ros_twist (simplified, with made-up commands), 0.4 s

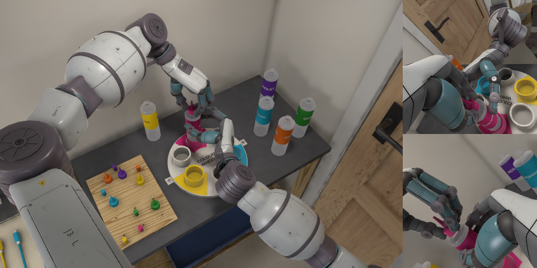R 770 124 936, 73 66 -20, 67 -74 -1, 39, tips 21 28 153, 34 88 154, 9 88 154. L 780 134 993, -1 -1 -100, 46 89 -1, 18, tips 21 -39 153, 34 -77 155, 9 -76 153. Base. Camera 129 215 1757, 58 -10 -81, -18 -98 -1

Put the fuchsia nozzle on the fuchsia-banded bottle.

right_twist: {linear: {x: 0.000, y: 0.000, z: 0.000}, angular: {x: 0.00, y: 0.00, z: 0.00}}
right_gripper: {position: 0.024}
right_thumb: {thumb_x: 0.000, thumb_y: 0.000, thumb_z: 0.000}
right_index: {index_x: 0.000, index_y: 0.000, index_z: 0.000}
right_middle: {middle_x: 0.000, middle_y: 0.000, middle_z: 0.000}
left_twist: {linear: {x: 0.001, y: -0.002, z: -0.002}, angular: {x: -0.01, y: -0.01, z: -1.64}}
left_gripper: {position: 0.003}
left_thumb: {thumb_x: 0.002, thumb_y: -0.010, thumb_z: -0.003}
left_index: {index_x: -0.002, index_y: 0.007, index_z: -0.002}
left_middle: {middle_x: 0.000, middle_y: 0.006, middle_z: 0.000}
cmd_vel: {linear: {x: 0.000, y: 0.000}, angular: {z: 0.000}}
